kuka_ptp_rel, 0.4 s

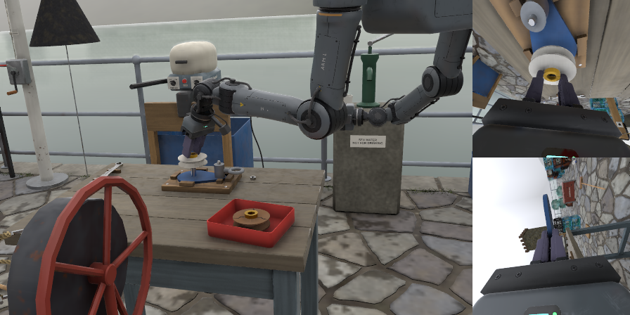R joints 10 8 24 53 -65 14 -111, 566 -238 106, 80 60 0, 0 0 -100, 8. L joints 6 -2 13 95 13 -74 -14, 539 353 107, 43 10 -90, -21 98 0, 31. Torso joints 613. Base. Camera -642 1015 507, 78 -55 -30, -59 -81 -6

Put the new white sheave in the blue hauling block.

R: GRIP(0.0)
L: PTP_REL {A1 -0.04, A2 -0.43, A3 0.54, A4 -1.42, A5 -0.50, A6 1.60, A7 -0.08}
L: GRIP(21.4)
